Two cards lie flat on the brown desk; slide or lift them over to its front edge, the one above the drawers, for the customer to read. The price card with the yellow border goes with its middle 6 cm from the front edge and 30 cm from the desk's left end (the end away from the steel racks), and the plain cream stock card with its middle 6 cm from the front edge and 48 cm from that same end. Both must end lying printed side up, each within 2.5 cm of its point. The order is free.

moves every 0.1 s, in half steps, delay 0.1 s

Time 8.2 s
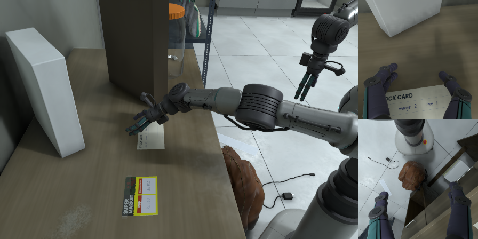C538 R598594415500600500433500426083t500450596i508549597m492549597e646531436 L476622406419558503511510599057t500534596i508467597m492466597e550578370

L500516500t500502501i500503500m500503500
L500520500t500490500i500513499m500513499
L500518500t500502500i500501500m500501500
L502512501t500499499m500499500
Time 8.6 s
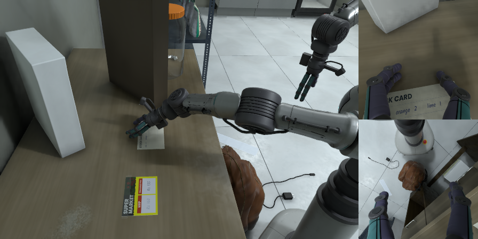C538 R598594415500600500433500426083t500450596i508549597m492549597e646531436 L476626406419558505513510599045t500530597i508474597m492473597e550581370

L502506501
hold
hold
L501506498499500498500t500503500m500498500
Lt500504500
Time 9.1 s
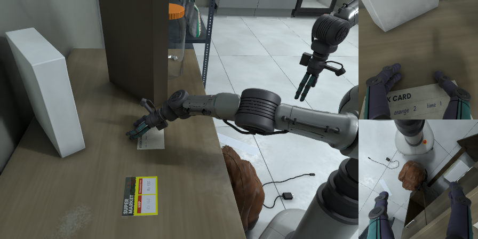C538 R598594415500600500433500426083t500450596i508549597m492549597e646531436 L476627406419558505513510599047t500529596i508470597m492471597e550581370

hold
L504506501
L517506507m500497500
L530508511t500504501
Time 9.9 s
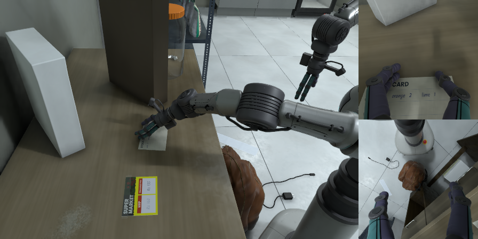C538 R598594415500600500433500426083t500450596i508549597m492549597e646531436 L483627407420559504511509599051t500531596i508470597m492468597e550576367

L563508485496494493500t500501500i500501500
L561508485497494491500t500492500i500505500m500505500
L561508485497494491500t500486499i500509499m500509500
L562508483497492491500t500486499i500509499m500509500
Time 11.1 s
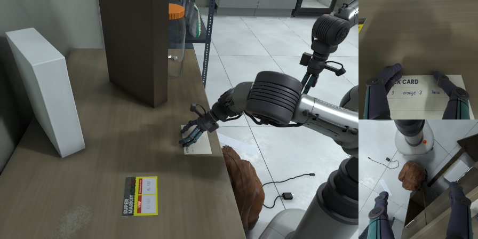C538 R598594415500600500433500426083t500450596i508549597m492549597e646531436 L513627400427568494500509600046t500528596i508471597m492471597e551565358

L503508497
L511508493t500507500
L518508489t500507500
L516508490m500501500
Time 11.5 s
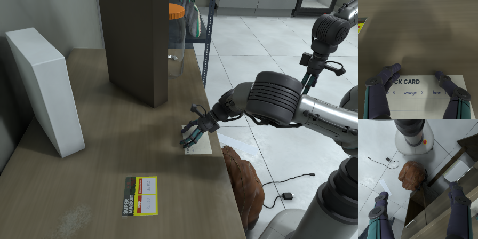C538 R598594415500600500433500426083t500450596i508549597m492549597e646531436 L514627399427568494499509600051t500531596i508470597m492467597e551565357

Lm500502500
Lt500501500m500503500
Lt500499500
L501506498m500503500
L494494498t500497500m500504500
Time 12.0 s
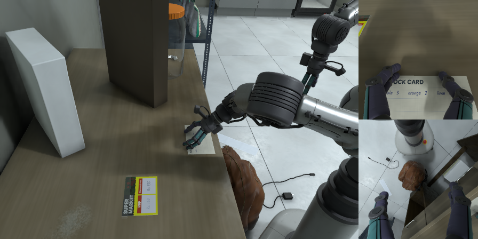C538 R598594415500600500433500426083t500450596i508549597m492549597e646531436 L516627398427568494499509600055t500536596i508470597m492468597e551564356

L489480497
L487470494499504498500t500496500i500503500
L488466490499508496500t500495500i500505500m500504500
L486464477499512496500i500505500m500505500
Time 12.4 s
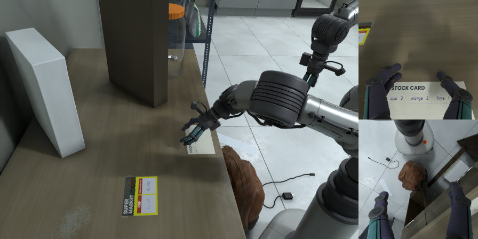C538 R598594415500600500433500426083t500450596i508549597m492549597e646531436 L513622397428569495502510600050t500532596i508471597m492471597e551563354

L485464466498512493500t500496500i500505500m500505500
L485470458498512493500t500496500i500505500m500505500
L489478453500514494500t500496500i500505500m500505500
L490484449500514494500t500495500i500505500m500505500
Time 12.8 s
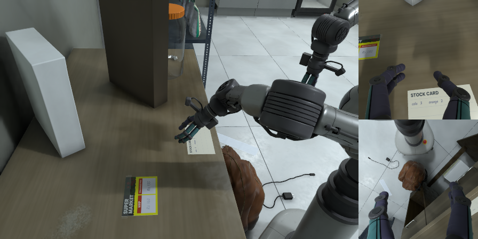C538 R598594415500600500433500426083t500450596i508549597m492549597e646531436 L510615389431572500512510599039t500527596i508477597m492477597e553560343

L490488449500512494500t500495500i500505500m500505500
L490490449498512493500t500495500i500505500m500505500e515530436
L491492447498512493500t500495500i500505500m500505500
L491494447500512494500t500496500i500505500m500505500
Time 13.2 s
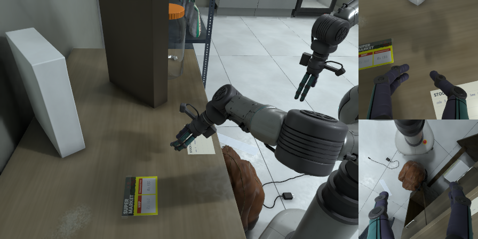C538 R598594415500600500433500426083t500450596i508549597m492549597e646531436 L508613378435576507522510597028t500522596i508482597m492482597e556564328

L491496447500512494500t500496500i500505500m500505500
L493498448498514493500t500496500i500505500m500505500e519576451
L494500450498514493500t500496500i500505500m500505500
L494500458499510496500t500496500i500505500m500505500
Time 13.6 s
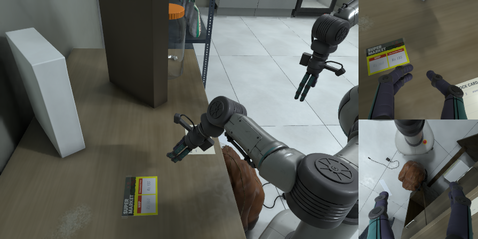C538 R598594415500600500433500426083t500450596i508549597m492549597e646531436 L506612367440579513532509594018t500517596i508488597m492488597e561577315

L497500470499506498500t500496500i500505500m500505500
L499500483499504498500t500496500
Lt500496500
Lt500496500
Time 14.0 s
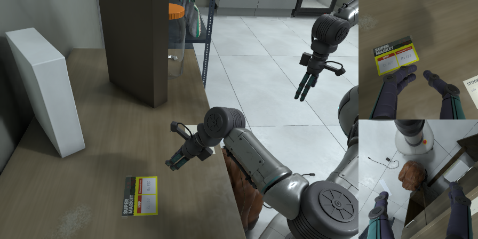C538 R598594415500600500433500426083t500450596i508549597m492549597e646531436 L505612361443581515536509593008t500512596i508493597m492493597e563588312

Lt500496500
L496500501t500493497i500506497m500506497
L477502499500506500500t500499500i500501500m500501500
L458506500500512500500t500498499i500502499m500502499
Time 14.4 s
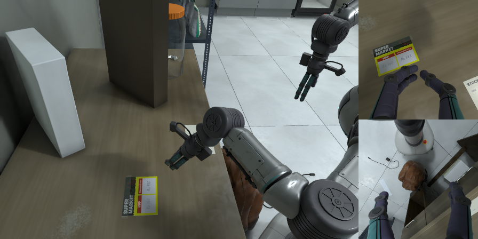C538 R598594415500600500433500426083t500450596i508549597m492549597e646531436 L504613361443581515537508593000t500507595i508496596m492496596e563587312

L442510499500516500500t500490495i500507496m500508496e483446522
L432512498500520500500t500501501i500498501m500498501e476446537
L427518499500522500500t500499500i500501500m500501500e470456552
L427520499500520500500t500504503i500496502m500496502
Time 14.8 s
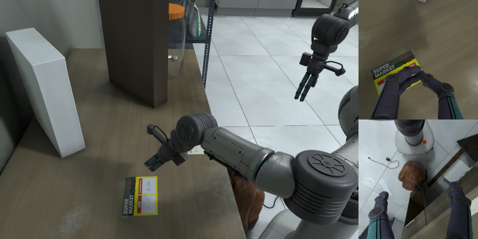C538 R598594415500600500433500426083t500450596i508549597m492549597e646531436 L491615361446581523549508587000t500504594i508497595m492497595e559577317

L431526500500520500500m500497501
L437532502499520502500
L456534501501516502500
L477532499502510501500
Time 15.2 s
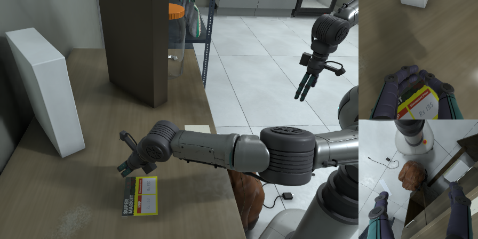C538 R598594415500600500433500426083t500450596i508549597m492549597e646532436 L477621362449581530561509579001t500507596i508494596m492494597e552575332

L492524498
L500518500500502500500
L504512499
L505508497
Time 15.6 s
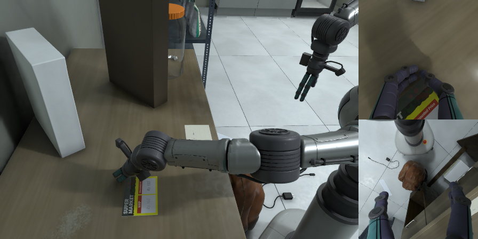C538 R598594415500600500433500426083t500450596i508549597m492549597e646532436 L475626362450580533564508576002t500507596i508494596m492494596e550580337

L509510498
L515508500
L518508501
L516510501m500503500
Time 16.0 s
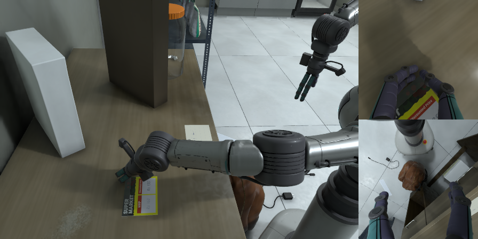C538 R598594415500600500433500426083t500450596i508549597m492549597e646532436 L477626363450580533564509576003t500507596i508494596m492491597e550579334

L513510500499500498500
Lm500506500
Lm500507499
Lm500508499
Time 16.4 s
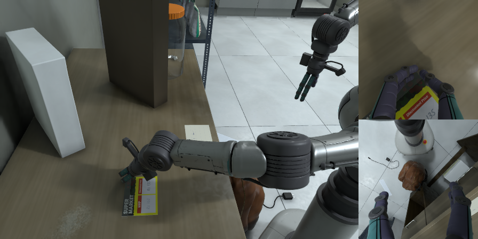C538 R598594415500600500433500426083t500450596i508549597m492549597e646532436 L478626363449580533564509576004t500507596i508494596m492489598e551578332

L504510499m500509498
L508510502
L511512503m500510497
L510512503m500512497
Lm500514496
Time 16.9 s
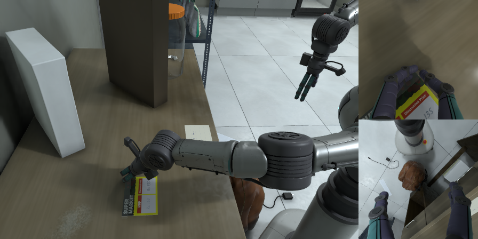C538 R598594415500600500433500426083t500450596i508549597m492549597e646532436 L479626363449580533564510576006t500507596i508494596m492487599e552578331

L506512502m500516495
Lm500518494
Lm500519493
L505512504m500520492
Lm500522491
Lm500523490
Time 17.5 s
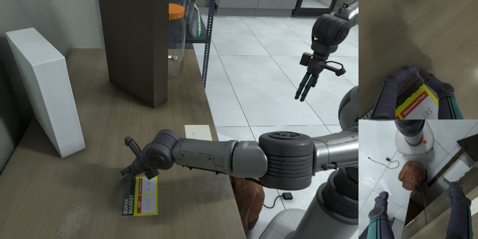C538 R598594415500600500433500426083t500450596i508549597m492549597e646532436 L479626364449580532564510576006t500507596i508494596m492486599e552578331

Lm500524490
L505510506m500525489
Lm500526488
Lm500527487
L505510506m500528486
L504510507m500529485
Lm500530484
L506510508m500531483
L506510508m500532482
Lm500532481
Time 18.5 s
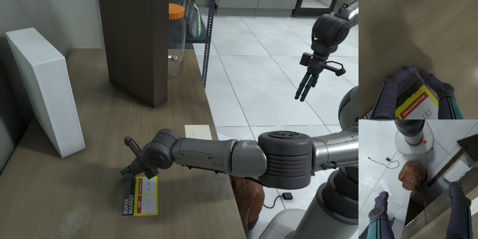C538 R598594415500600500433500426083t500450596i508549597m492549597e646532436 L479626364449580532564510576006t500507596i508494596m492487599e551577332

L505510510
Lm500532480
hold
L505508510m500532480
L505506510
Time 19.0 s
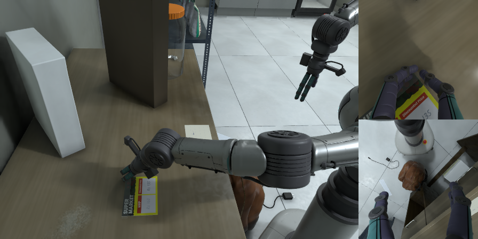C538 R598594415500600500433500426083t500450596i508549597m492549597e646532436 L479626364449580532564510576005t500507596i508494596m492487598e551577332

L506504508
L507502506m500532480
L507500506
L507498506
L507496504
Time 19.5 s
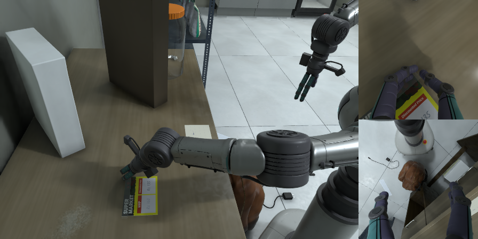C538 R598594415500600500432500426083t500450596i508549597m492549597e646532436 L479626365450580532564510576005t500507596i508494596m492488598e551577332

L507494504
L507492504
L508488502
L508488502
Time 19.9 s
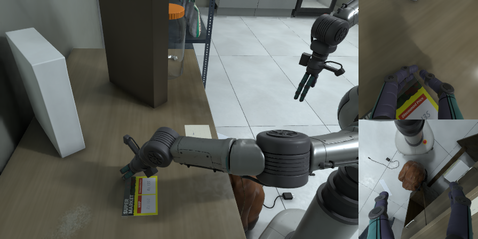C538 R598594415500600500433500426083t500450596i508549597m492549597e646532436 L479625365450580532564509576005t500507596i508494596m492489599e551577332

hold
hold
L508490500
L509486498
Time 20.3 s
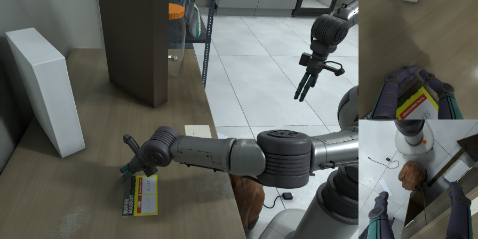C538 R598594415500600500433500426083t500450596i508549597m492549597e646532436 L479625365450580532564509576005t500507596i508494596m492489599e551577332

L509486498
L509486497
L508486494
L509488492499502498500
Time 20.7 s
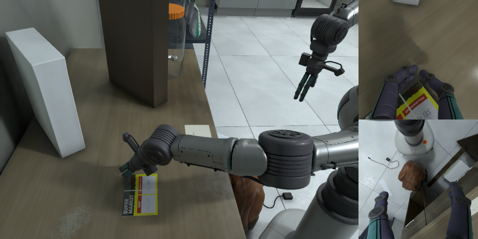C538 R598594415500600500432500426083t500450596i508549597m492549597e646532436 L479623364450580533564509576004t500507596i508494596m492490599e552577331

L511488493496512499500
L513490491491524502500
L514492489489530503500
L512494489487530502500
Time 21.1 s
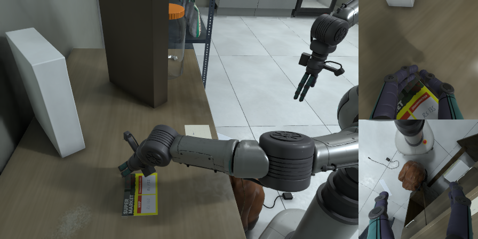C538 R598594415500600500433500426083t500450596i508549597m492549597e646532436 L479622363453580536573513567004t500507596i508494596m492490599e552577331

L511496491485528502500
L511498491487524502500
L511498491492514500500
hold
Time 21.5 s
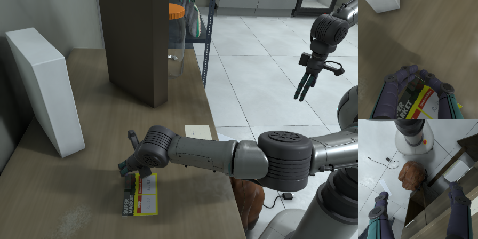C538 R598594415500600500433500426083t500450596i508549597m492549597e646532436 L480622362457582538584521550004t500508597i508494596m492491599e552578331

Lt500499499
hold
L509498492497498497500t500500499i500498500m500528480
L509500490488492498500t500504499i500495500m500524481
L510500488482484499500t500508499i500492500m500520484
L511502484480476498500t500511500i500491501m500517486
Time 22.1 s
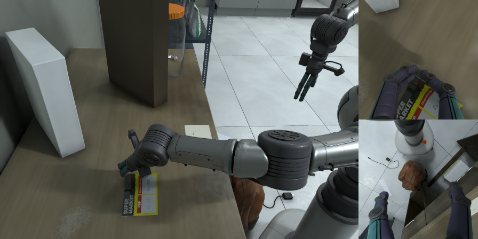C538 R598594415500600500433500426083t500450596i508549597m492549597e646532436 L480621362457583534584523550006t500509596i508493596m492490599e551577332

L509502484480472496500t500508500i500493500m500516487
L505502491486476498500t500506501i500496500m500502496
L504504493488478498500t500507501m500487507
L504502493490480499500m500481510
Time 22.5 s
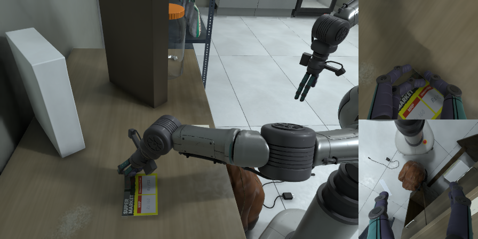C538 R598594415500600500433500426083t500450596i508549597m492549597e646532436 L480621360453587516574529560008t500514595i508484597m492505586e552574333

L504502493490480499500t500506501m500482509
L504502493492474500500t500506502m500488505
L506504493491470502500
L508504494491468503500
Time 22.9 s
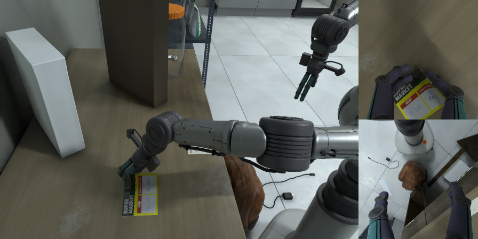C538 R598594415500600500432500426083t500450596i508549597m492549597e646532436 L481622359452587502564533570022t500519596i508484597m492487596e551572336

L510504495490466505500t500502501m500498500
L509502497489468507500t500499500m500499500
L509500498489470509500t500497500
L508502500491470508500t500496499
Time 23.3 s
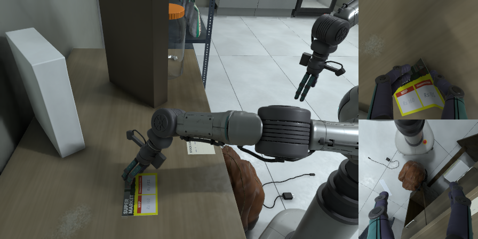C538 R598594415500600500433500426083t500450596i508549597m492549597e646532436 L482623358450585484544541580027t500522597i508484597m492484597e551569340

L508502500492470506500t500496499
L509502498492470506500t500496499
L509502498492472506500
L507502498494482505500
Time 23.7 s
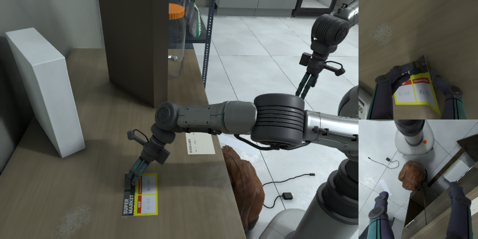C538 R598594415500600500432500426083t500450596i508549597m492549597e646532436 L484623358451581467522548585023t500518596i508484597m492484597e550568346

hold
L502500499
hold
Li500501500m500502500
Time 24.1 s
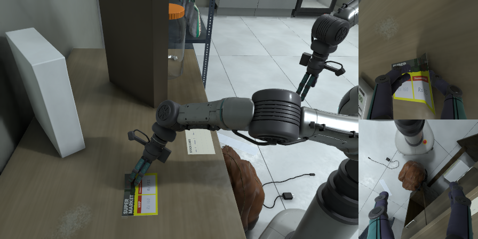C538 R598594415500600500433500426083t500450596i508549597m492549597e646532436 L484623358452579462514550585022t500517596i508484597m492484597e550568348

Lt500499500i500505500m500505500
L502500501t500499500m500505500
L501502502t500499500i500505500m500505500
Lt500500499i500505500m500505500
L501500502t500500499i500505500m500505500
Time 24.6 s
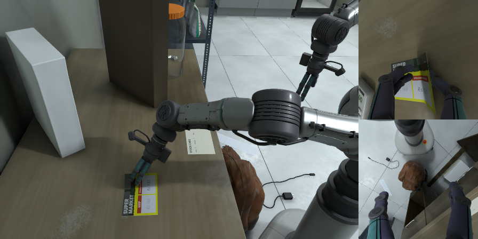C538 R598594415500600500433500426083t500450596i508549597m492549597e646532436 L485623358452579462515550585018t500517596i508488597m492488597e550568348

L501500502t500500499i500505500m500505500
Lt500501500i500505500m500505500
L503500505i500505500m500506500
Li500505500
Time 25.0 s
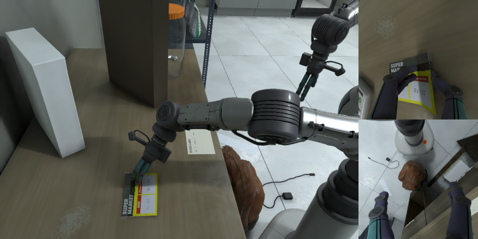C538 R598594415500600500433500426083t500450596i508549597m492549597e646532436 L485624358452579462515550585013t500518595i508493597m492494597e550568349

L501500502t500493498i500505497m500505497
Lt500481492i500512492m500512492
L502496501t500472484i500518487m500519486
L504486501498500499500t500476485i500516488m500519486
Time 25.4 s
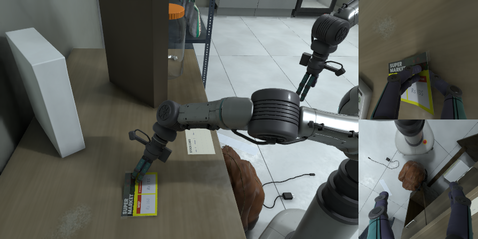C538 R598594415500600500433500426083t500450596i508549597m492549597e646532436 L485624359452579462515550585001t500512594i508501594m492499595e550568349

L505474504494500500500t500478485i500519486m500521484
L511460505489498501500t500479486i500521486m500522485
L514448508488494498500i500521484e511470514
L510462507i500520485e506478514
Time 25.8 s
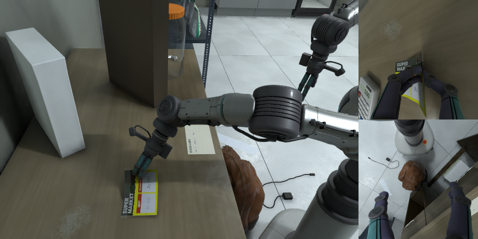C538 R598594415500600500433500426083t500450596i508549597m492549597e646532436 L486619359452577458514554583000t500507593i508501594m492501595e550566349

L504488501m500521484
L501498498498500499500
hold
L504498501
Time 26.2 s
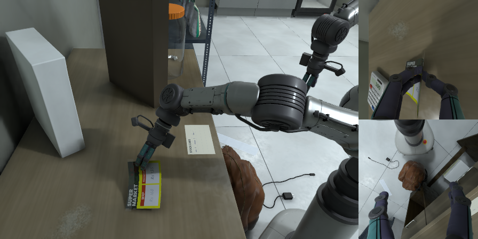C538 R598594415500600500433500426083t500450596i508549597m492549597e646531436 L487614359453576454513557581000t500508593i508502594m492501595e551563351

L523488501501496498500i500520484
L546478501501492498500
L566478503499490496500
L578484505497488495500
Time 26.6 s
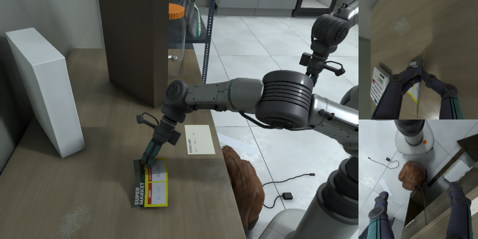C538 R598594415500600500433500426083t500450596i508549597m492549597e646531436 L492612360455576452511557581000t500508593i508502594m492501595e553559349

L582494504497488495500
L584506504499488496500t500480487i500521483
L580522503500488494500
L572534505498488493500
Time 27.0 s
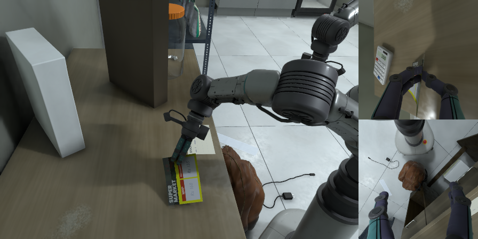C538 R598594415500600500433500426083t500450596i508549597m492549597e646531436 L510611360462577448506558581000t500508593i508502594m492501595e557552344

L551538503497490495500
L533538502501492496500
L516536501508490494500
L504532499516488494500
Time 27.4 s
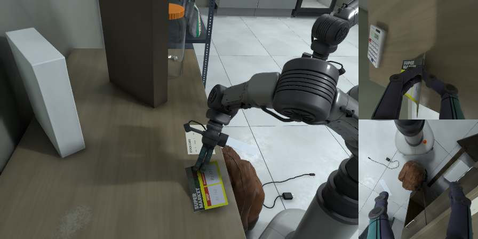C538 R598594415500600500433500426083t500450596i508549597m492549597e646531436 L522618361469577445502559581000t500508593i508502594m492502595e557553345

L501526498523490494500
L501520498525492495500
L499512498515496498500t500478485i500520482m500519485
L499508498506498500500
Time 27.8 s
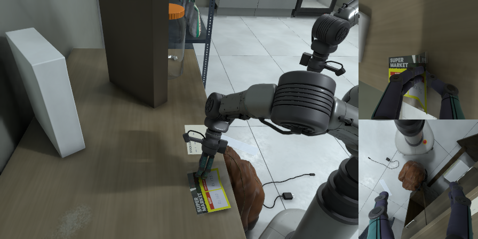C538 R598594415500600500433500426083t500450596i508549597m492549597e646531436 L523624361477586455498546589000t500510594i508503593m492502595e556556340

Lt500476483i500519484m500518486
hold
Lt500481489i500515489m500514490
Lt500493497i500506497m500505497
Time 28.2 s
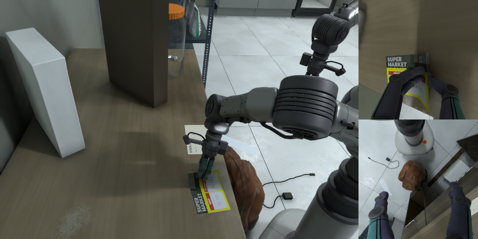C538 R598594415500600500433500426083t500450596i508549597m492549597e646531436 L523625361477587457497544590000t500510595i508503593m492502595e556556339

Lt500501500i500500501m500499500
Li500499500
Lm500499500
Lt500501500i500498500m500499500
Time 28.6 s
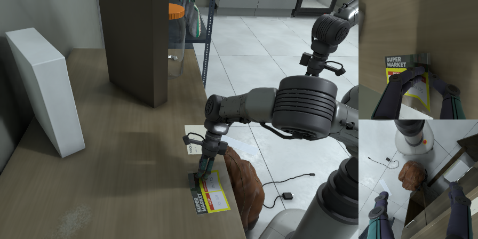C538 R598594415500600500433500426083t500450596i508549597m492549597e646531436 L523625361477587457497544590000t500512595i508503593m492501595e556557339

Lt500502500i500496501m500497500
Lt500508500i500488502m500489500
Lt500513501i500482503m500482501
Lt500518500i500480503m500480501
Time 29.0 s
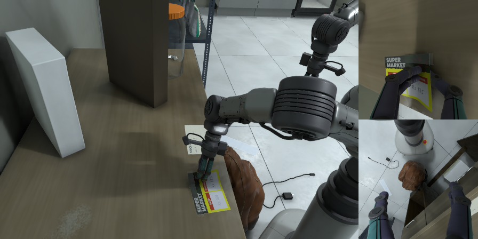C538 R598594415500600500433500426083t500450596i508549597m492549597e646531436 L523625361477587457497544590010t500517595i508496594m492496595e556557339

Lt500521499i500481502m500481501
Lt500526498i500483501m500484500
Lt500528498
Lt500527497m500493500
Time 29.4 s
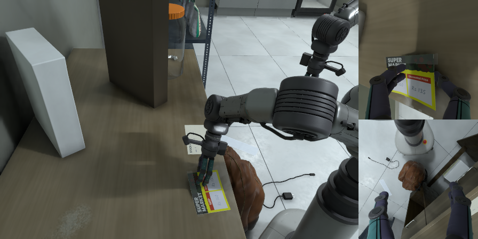C538 R598594415500600500433500426083t500450596i508549597m492549597e646531436 L523624360477587457497544590041t500527594i508475597m492474596e556556339

L500506500t500527496
Lt500527495i500498500
L499508502501500498500t500528495
L500510500511502499500
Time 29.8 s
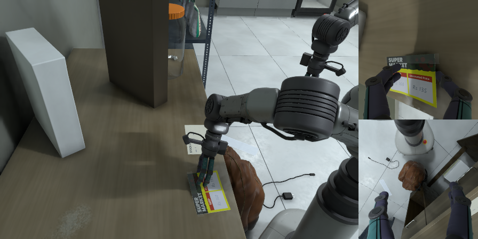C538 R598594415500600500433500426083t500450596i508549597m492549597e646531436 L523624360477587457497543590049t500530595i508470596m492470596e556556339

L500512500521502500500t500528494
L502514501523500501500
L502514501523500501500
L501514498521500500500
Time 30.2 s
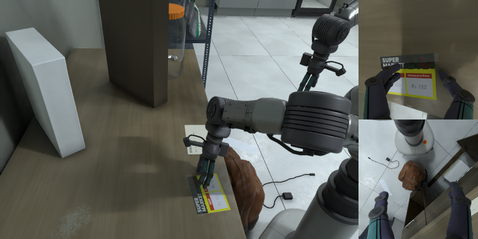C538 R598594415500600500432500426083t500450596i508549597m492549597e646531436 L523624361476593471497529596058t500539595i508470596m492470596e557558332

L499514498521500500500t500516495
L498510499521500500500t500505498
L500504500521500500500t500497502
L502502501520500502500t500489505
